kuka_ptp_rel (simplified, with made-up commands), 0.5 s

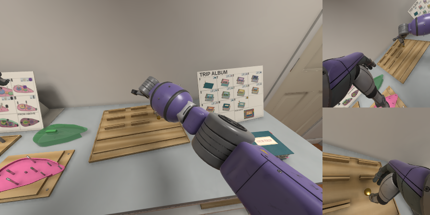R joints 105 -15 -68 39 27 -78 67, 671 107 62, 0 0 -100, 97 -25 0, 32, tips 15 24 124, 23 70 125, 6 70 125, -10 40 66. L joints 98 119 -22 125 116 -85 21, 290 380 362, 0 0 -100, -100 0 0, 96, tips 15 12 123, 21 -106 124, 4 -106 125, -13 -107 122. Torso joints 378. Base. Head 9 36. Camera 188 14 452, 79 13 -59, 16 -99 0

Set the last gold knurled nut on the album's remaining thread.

R: PTP_REL {A1 0.03, A2 -0.23, A3 -6.30, A4 -2.47, A5 4.36, A6 3.87, A7 2.39}
R: GRIP(31.8)
L: PTP_REL {A1 -0.05, A2 -0.02, A3 0.17, A4 -0.11, A5 0.06, A6 -0.09, A7 -0.02}
